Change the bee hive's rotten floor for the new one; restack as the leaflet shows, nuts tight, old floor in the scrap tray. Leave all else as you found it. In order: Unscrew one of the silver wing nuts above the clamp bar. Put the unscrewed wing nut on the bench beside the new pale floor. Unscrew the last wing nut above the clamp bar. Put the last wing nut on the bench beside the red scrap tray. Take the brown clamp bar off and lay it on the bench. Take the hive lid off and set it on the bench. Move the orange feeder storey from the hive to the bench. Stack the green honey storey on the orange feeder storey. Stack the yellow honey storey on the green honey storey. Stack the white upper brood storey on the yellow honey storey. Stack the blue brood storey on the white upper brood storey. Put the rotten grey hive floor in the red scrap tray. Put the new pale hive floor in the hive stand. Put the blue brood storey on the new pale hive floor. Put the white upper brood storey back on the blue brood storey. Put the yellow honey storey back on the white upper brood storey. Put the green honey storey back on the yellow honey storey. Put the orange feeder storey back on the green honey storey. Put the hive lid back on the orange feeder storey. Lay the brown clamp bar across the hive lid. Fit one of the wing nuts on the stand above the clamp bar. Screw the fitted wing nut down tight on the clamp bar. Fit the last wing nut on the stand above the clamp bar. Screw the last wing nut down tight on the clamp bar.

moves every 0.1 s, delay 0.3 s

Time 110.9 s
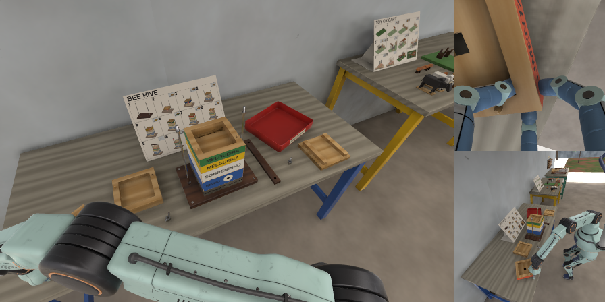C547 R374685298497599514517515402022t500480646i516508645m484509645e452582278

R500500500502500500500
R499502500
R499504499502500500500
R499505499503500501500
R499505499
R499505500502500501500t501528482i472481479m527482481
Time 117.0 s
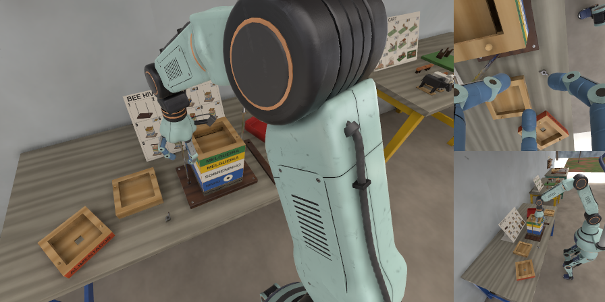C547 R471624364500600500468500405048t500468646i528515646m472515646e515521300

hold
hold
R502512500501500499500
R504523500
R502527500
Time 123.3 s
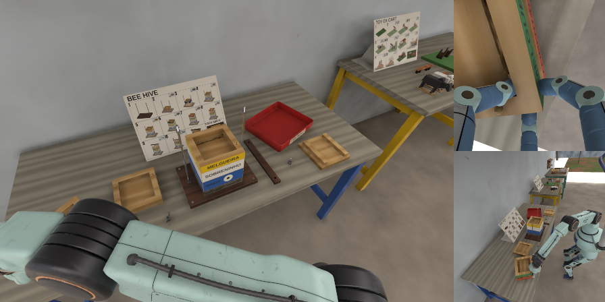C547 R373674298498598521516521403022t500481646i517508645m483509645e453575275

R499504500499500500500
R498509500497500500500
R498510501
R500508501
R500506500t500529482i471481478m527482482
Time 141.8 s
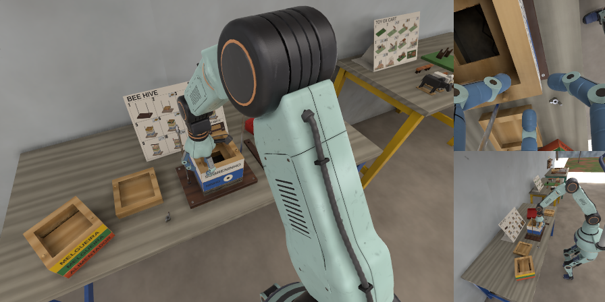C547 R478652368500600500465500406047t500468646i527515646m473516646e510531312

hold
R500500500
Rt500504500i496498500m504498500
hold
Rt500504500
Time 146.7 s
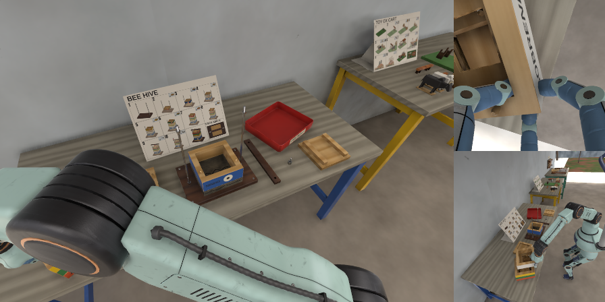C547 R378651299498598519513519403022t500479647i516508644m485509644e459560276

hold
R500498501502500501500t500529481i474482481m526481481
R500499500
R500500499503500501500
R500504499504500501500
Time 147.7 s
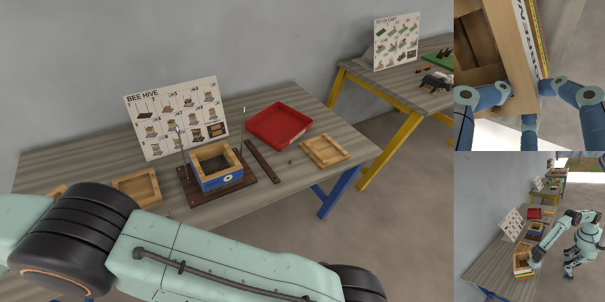C547 R372656298495597523513523404022t500479646i516508644m485508644e457565274

R500507500t500530481i474482482m525481482
R500508500
hold
hold
R500499500
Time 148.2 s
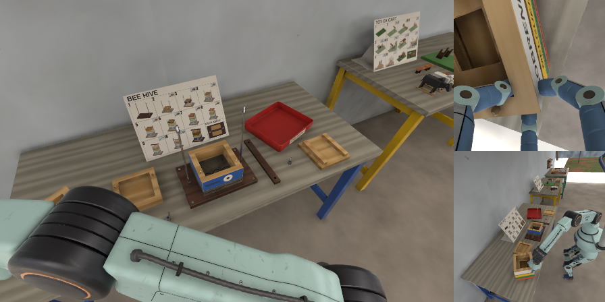C547 R372660298496597523513524404022t500479646i516508644m484508644e455567274

hold
hold
hold
Rt500531480i475482483m525481483
hold
hold
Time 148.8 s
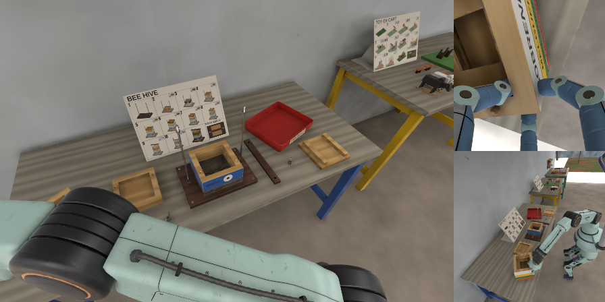C547 R372660298496597523513524404022t500479646i516508644m484508645e456567274

hold
R500500500500500500500t500529482i477484485m523484485
R500501500t500514494i489492495m511492495
R500502500t500499500i500500501m500500501
R500503500t500497500i502501500m498501500
Rt500496500i504502500m496502500
Rt500492499i509506500m490506500
Rt500491499i511507501m489507501
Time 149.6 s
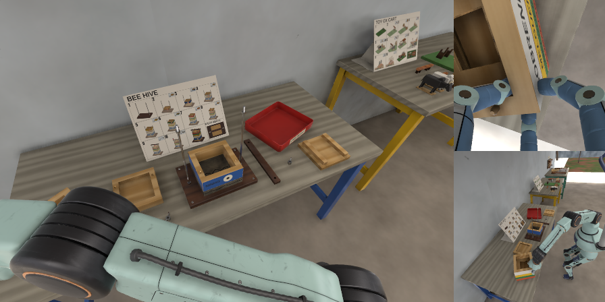C547 R372660298496597523513523404026t500476647i518509645m483509646e455567275

Rt500494499i508506501m492505501
Rt500498500i503503501
hold
Rt500501501
hold
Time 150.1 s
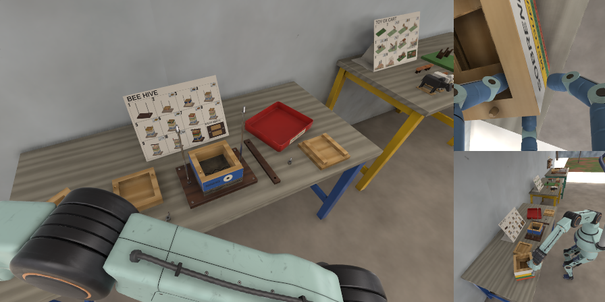C547 R372661298496597523513524404048t500468646i527516646m473515646e455567274

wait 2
R500499500
R500491500
R500480500
R502472501
R505467503
R515467509499502500500
R529471518498503499500
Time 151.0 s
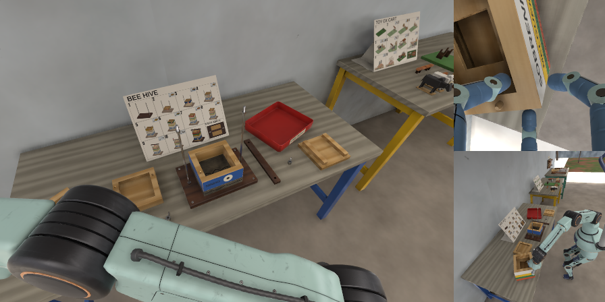C547 R372655298496597523513524404047t500468647i527516646m473515646e457563274

R542482526498505499500
R550492531497506499500
R553501533497506499500
R554507533497506499500
R554509533497507499500
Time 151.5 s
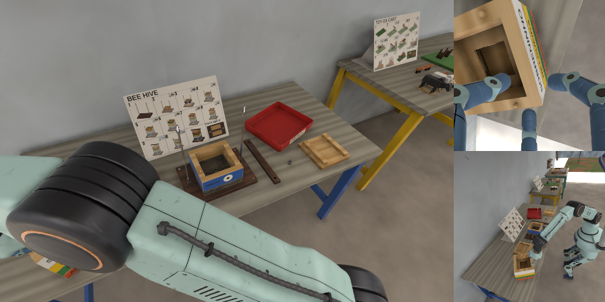C547 R387641306497598521507521403047t500468647i527516646m473515646e470545280

R553509533497507499500
R553509534496507499500
R552509535496508499500
R552510537496509499500
R551510538496508500500
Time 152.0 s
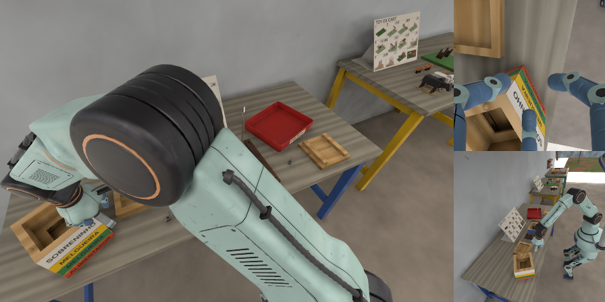C547 R416645324499599515495515401047t500468647i527516646m473515646e485533290

R549510538497507500500
R549510538497507500500
R549510538497507500500
R550510538497508500500
R549511538497507500500
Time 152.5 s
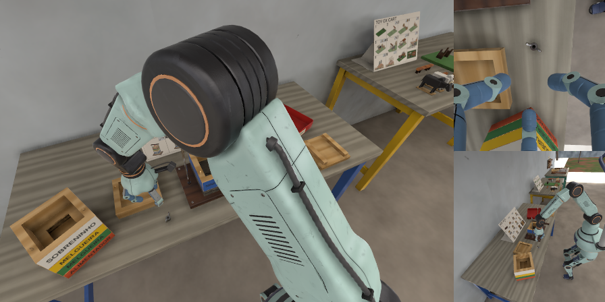C547 R445650344501600508481508402047t500468647i527516646m473515646e497530301

R547511536497507500500
R539511530498506500500
R529511522499504500500
R517508513
R506503505
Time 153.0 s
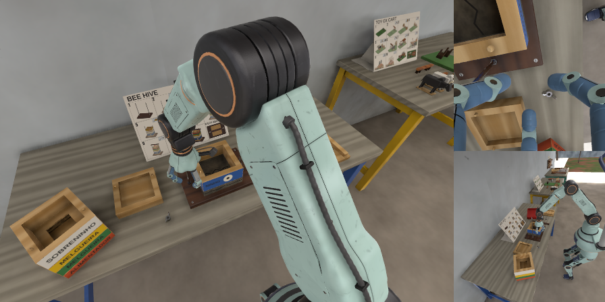C547 R471656364500600501467501405047t500468647i527516646m473515646e506533312

hold
hold
hold
R501512499
R503523499
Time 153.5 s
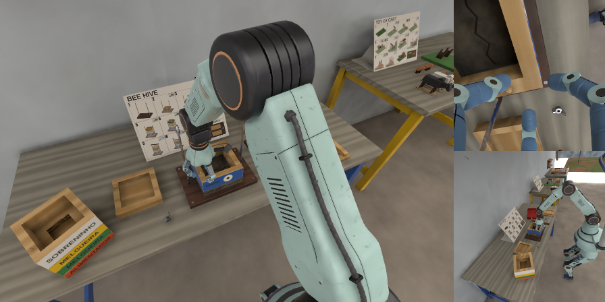C547 R477659368500600500465500406047t500468647i527516646m473515646e508534315

R502526499499500500500
R501522499
R500514499
hold
R500500500
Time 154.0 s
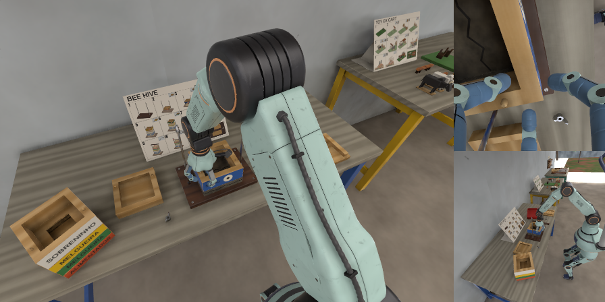C547 R478668368500600500465500406047t500468647i527516646m473515646e505539319

hold
Rt500506500i496498501m503498501
hold
Rt500506499i496498500m504498500
Rt500506500i495497500m505498500
Rt500506500i495497500m505497500
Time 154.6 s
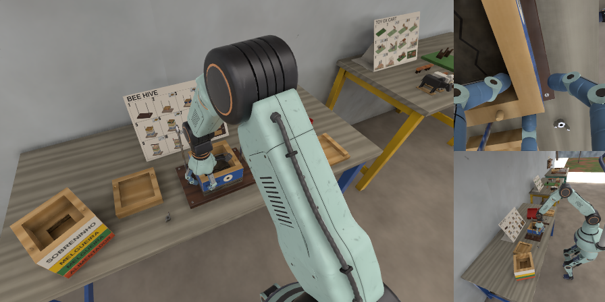C547 R478670368500600500465500406044t500471647i526515647m473515647e505540320

Ri495497500m505498500
Ri495497500m505497500
Rt500500499i495497500m505497500
Ri495497500m505497500
Rt500508497i492495496m507496496
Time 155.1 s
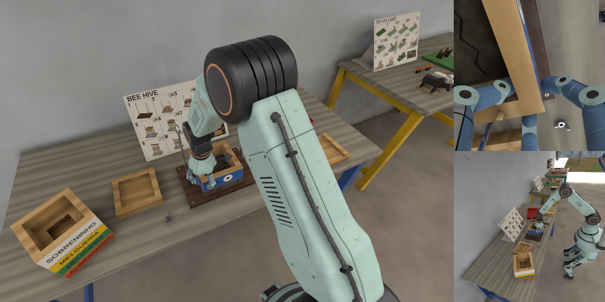C547 R478670368500600500465500406029t500478647i519511647m480512647e505540320

Rt500519492i480488487m520488488
Rt500528485i469482476m531482477
Rt500523488i474484481m525485482
Rt500521489i475484482m524484483
R500498500502501499500t500520490i476485484m522485485
R500490498509501496500i477485484
R499481495515500494500t500520490
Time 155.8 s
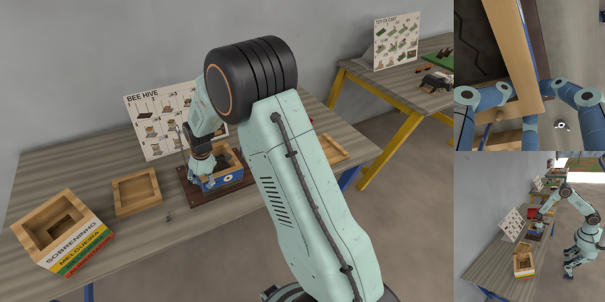C547 R478670368500600500465500406022t500481646i516510646m484510646e505540320

R501476490514499496500t500523487i474484481m524484483
R504476484510500497500t500528484i471484479m526485482
R510476470t500533481i470485478m527486481
R517479458502500499500m527485481
R517480451i471484479
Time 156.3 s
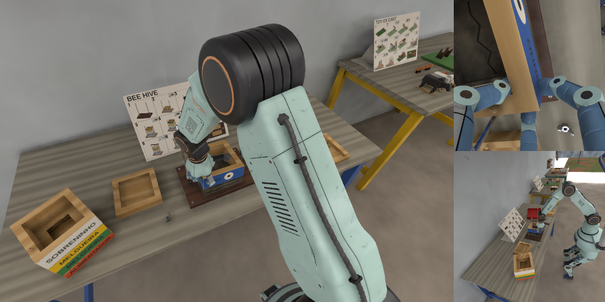C547 R479663365506598517466518408022t500476648i515507645m485507644e506531309

R509480449
R491480450
R473482456t500532481i472482479m527484481
R459483464
R449484470
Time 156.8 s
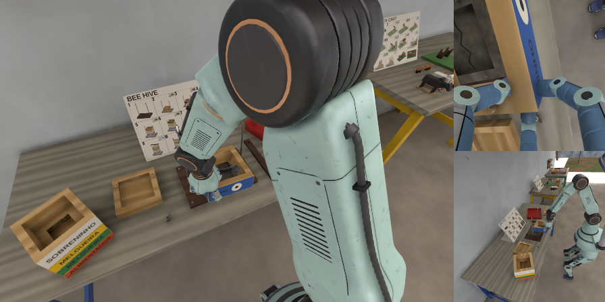C547 R484652342507598520466521408021t500477648i515508645m485507645e513518291

R444486474500498500500
R443487476500497500500
R443487478500495500500t500533480i473481480
R443487479501492500500
R442488479501488500500
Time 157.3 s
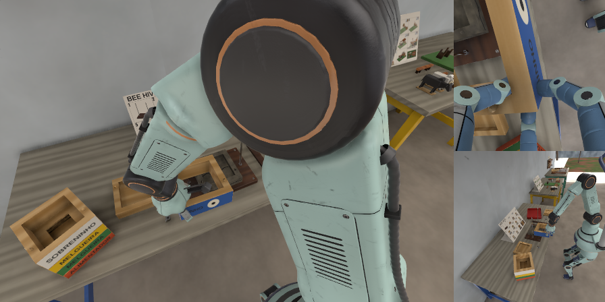C547 R460644324508598520468521408021t500477648i515508645m485507645e506518284

R442489480501485500500i473481480m526483481
R442490482501484500500
R442491483501484501500
R441493483501486501500
R441495483501488501500i474480480m525482482
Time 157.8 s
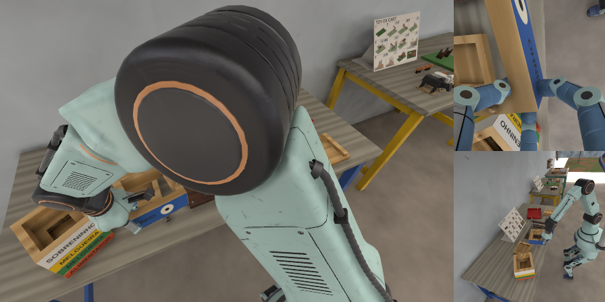C547 R428638313504598521487521403021t500477648i515507645m485508644e492525281

R441498483501491501500
R441499484501494501500
R443500484501495501500
R447501485501496501500
R457503489502497501500
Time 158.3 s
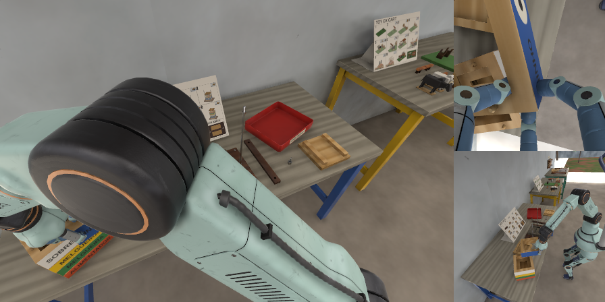C547 R396635304499598520508520402021t500477648i515507645m485507645e473540278

R470505492502498501500t500534479i475480481m524482483
R484503496
hold
hold
hold
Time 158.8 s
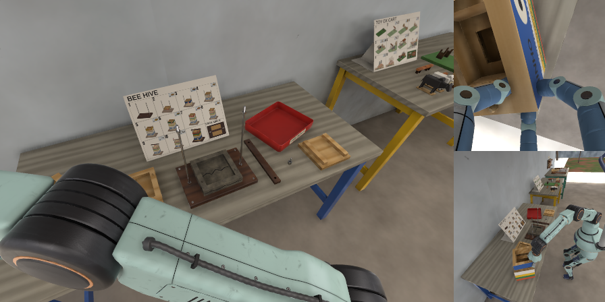C547 R373637298498598520514520403021t500477648i515507645m485507645e459560274

R500501500504500501500t500534478i476480481m523482483
R500503499506500501500
R501503497506500501500
R501504498506500501500
R501505499m522482484
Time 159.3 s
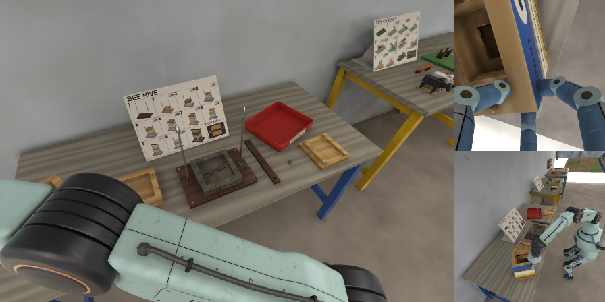C547 R373638298497597523514523404021t500477648i515507645m485507645e459559273

R501506500
R500506500
R500506500502500500500t500534478i477479482m521482484
R500507500
R500507500
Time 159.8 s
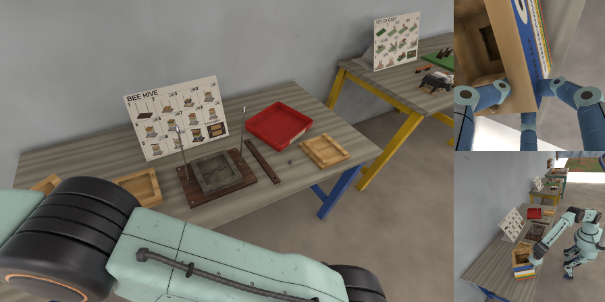C547 R373641297497596528514528405021t500477648i515507645m485507645e459559272

R500505500
hold
hold
Rt500535477i478479482m520482485
R501500501500500500500t500527484i482484488m516487490
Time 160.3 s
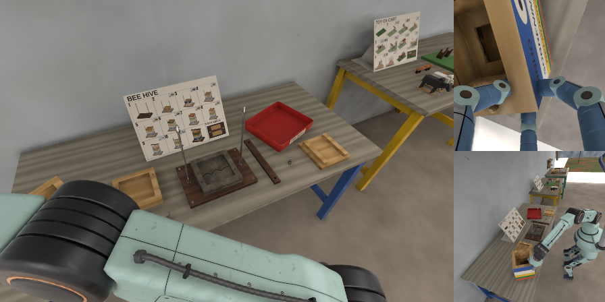C547 R373645297497596528514528405021t500477648i515507645m485507645e458560272

Rt500510496i494494497m506495497
R500500500t500499500i501500500m499500500
Rt500497500i503502500m497501500
Rt500495500i504502500m496502500
Rt500491499i511507501m489507501
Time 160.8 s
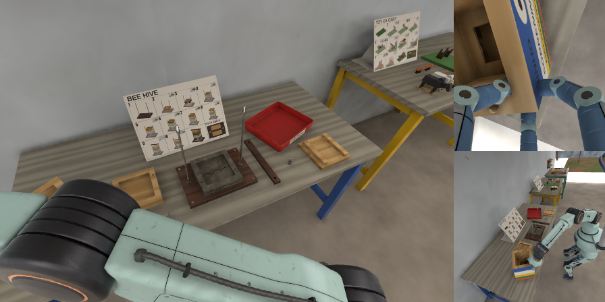C547 R373645297497596527514528405023t500476648i516508645m484508645e458560272

Rt500492498i511507501m489507501
Rt500496499i508506501m492506501
Rt500501500m497503501
Rt500502500
hold
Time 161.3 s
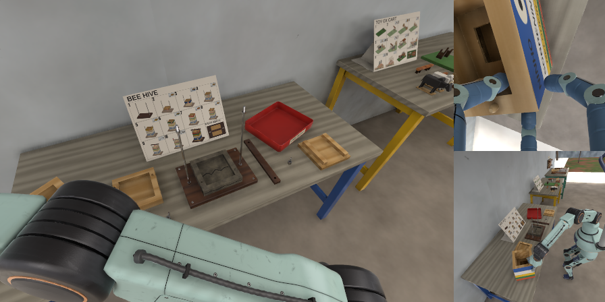C547 R373645297497596528514528405047t500466646i527515646m473515646e458560272

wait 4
R500499500
R500497500
R500489500
R501479500
R503472501
R507470504500501500500
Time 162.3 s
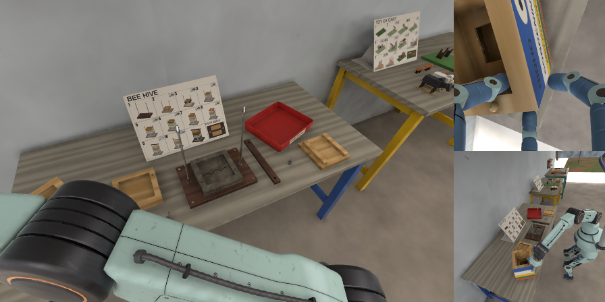C547 R373644297497596528514528405047t500468646i528516646m473516647e458560272

R520476511499502500500
R533483519498504500500
R544493525497505500500
R550502528497505499500
R552508529497505499500
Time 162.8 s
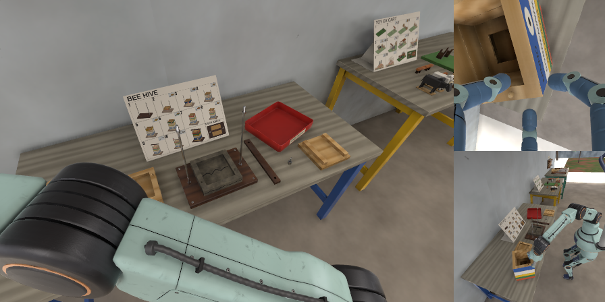C547 R379631301497596528512528405047t500468646i528516646m473516647e467547275

R551511529497505499500
R551514530497505499500
R550516530497505499500
R549519530497506499500
R548521531497505500500
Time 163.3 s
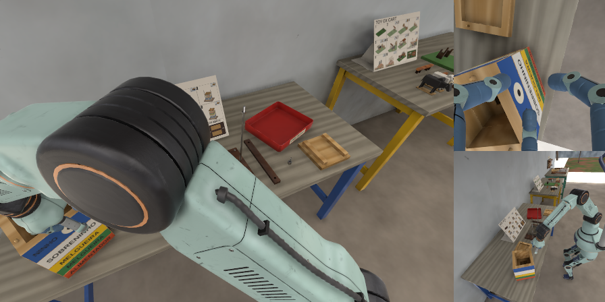C547 R406633316499597522503522403047t500468646i528516646m473516647e483532283

R547521531498504500500
R547521531498504500500
R547522531498504499500
R547522531499503499500
R547522532499503500500
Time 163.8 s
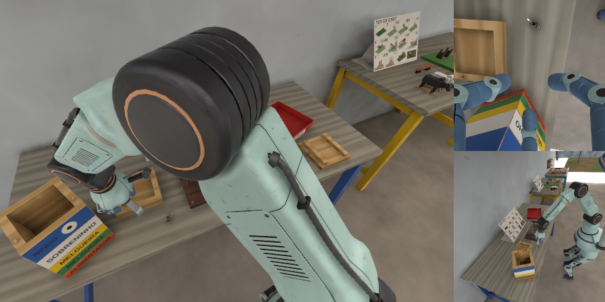C547 R433644332501599517494517402047t500468646i528516646m473516647e494528292

R545522533498504500500
R544523535497506500500
R542525537496508500500
R538526538494511501500
R532526537493513502500
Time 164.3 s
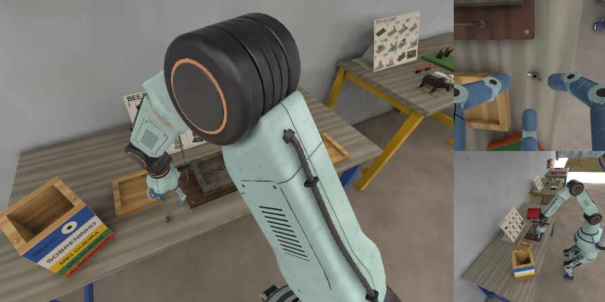C547 R458656349502599513487513402047t500468646i528516646m473516647e501530304

R524524529494511502500
R516520520496508501500
R508511510
hold
R500500500
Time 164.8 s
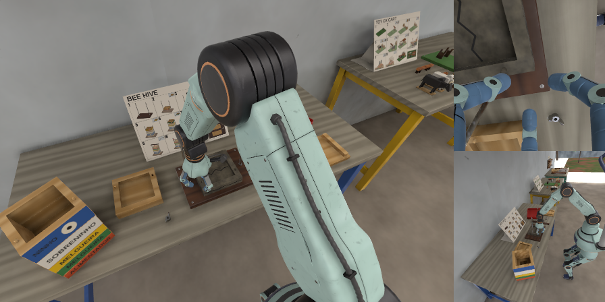C547 R476670367500600501467501406047t500468646i528516646m473516647e504541320

hold
R500502500
R501511499
R502521498
R502525499
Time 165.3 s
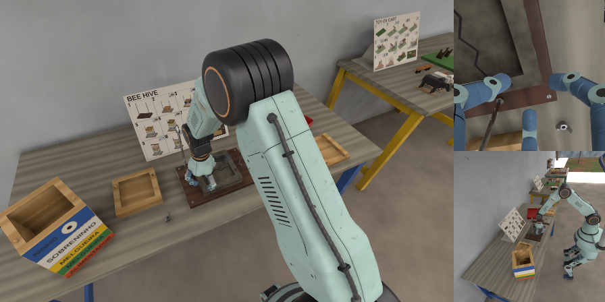C547 R477672369500600500465500406047t500468646i528516646m473516647e504542321

R501523500
R500514500
hold
hold
hold
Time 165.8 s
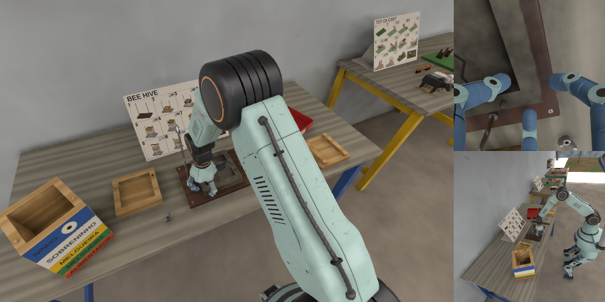C547 R478683368500600500465500406047t500468646i528516646m473516647e502548325

Rt500505500i496498500m504497500
hold
Rm504497500
Rt500505500i496498500m504498500
Rt500505500m504498500
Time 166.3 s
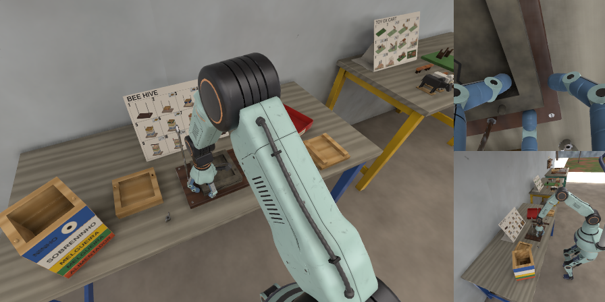C547 R478683368500600500465500406042t500472646i525515646m475514647e502548325

Ri497498500m504498500
Rt500505500i496498500m504498500
Rt500505500m504498500
Rt500502500i496498500m505497500
Rt500499500i496498501m500500499
